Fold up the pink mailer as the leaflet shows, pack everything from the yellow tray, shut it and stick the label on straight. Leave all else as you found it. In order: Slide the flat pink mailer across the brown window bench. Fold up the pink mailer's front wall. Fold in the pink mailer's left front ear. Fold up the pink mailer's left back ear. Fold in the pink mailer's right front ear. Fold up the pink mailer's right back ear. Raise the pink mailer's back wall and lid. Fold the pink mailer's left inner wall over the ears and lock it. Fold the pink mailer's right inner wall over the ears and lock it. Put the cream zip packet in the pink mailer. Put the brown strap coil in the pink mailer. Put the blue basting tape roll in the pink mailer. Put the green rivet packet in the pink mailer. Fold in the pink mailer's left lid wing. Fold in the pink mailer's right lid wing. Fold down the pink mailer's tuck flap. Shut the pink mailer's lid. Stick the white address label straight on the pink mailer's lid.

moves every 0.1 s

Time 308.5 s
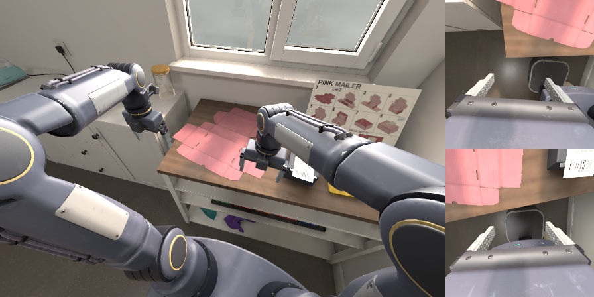C548 R528623330500600500593500464110e545535259 L437610354500600500593500464110e432537278 E521549

R500499499 L501499499
E490500
E465498
L500499498 E432497
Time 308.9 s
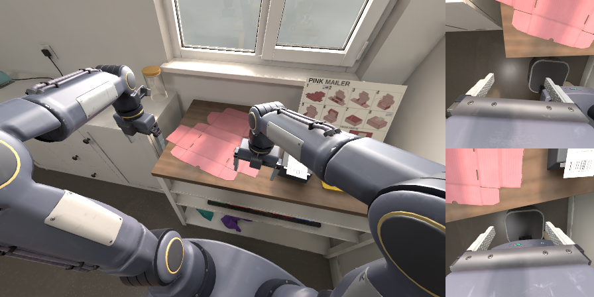C548 R520623332500600500596500471110e543536263 L428610349500600500596500471110e429537272 E517549

E402495
E385495
E388495
E409496
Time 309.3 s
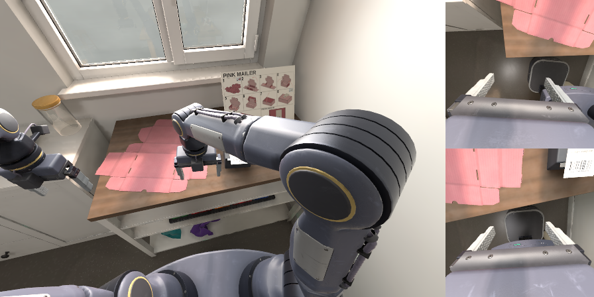C547 R473623331500600500598500518110e525536280 L383611305500600500598500518110e418537237 E490547

E443497
hold
hold
hold
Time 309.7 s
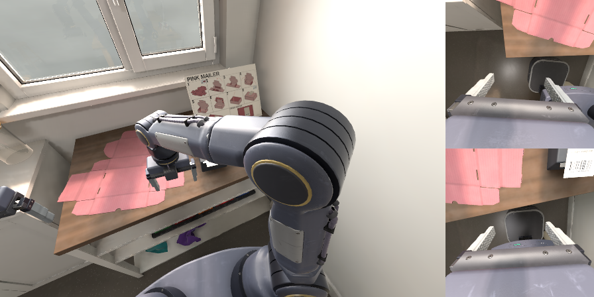C546 R460623327500600500595500531110e518536283 L374611288500600500595500531110e419537225 E482547

hold
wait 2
B500501500
B501507502
B502519506
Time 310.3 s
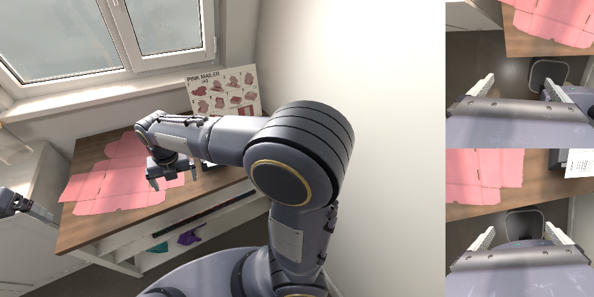C546 R459623327500600500595500532110e518536283 L374611288500600500595500532110e419537225 E482547

R500500499 B504534511
B505546514
B506554517
B506559518
